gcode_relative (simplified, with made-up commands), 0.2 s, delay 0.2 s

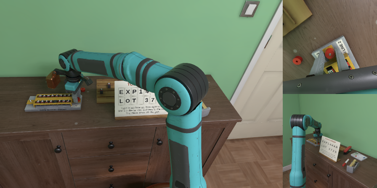R 530 518 37, 0 0 -100, -98 19 0, 28. Camera -249 284 745, 76 -9 -64, -4 -99 9

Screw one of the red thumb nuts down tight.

G91 G1 X0.0 Y-0.3 Z0.3 A0.0 B0.0 C20.2 S28.4
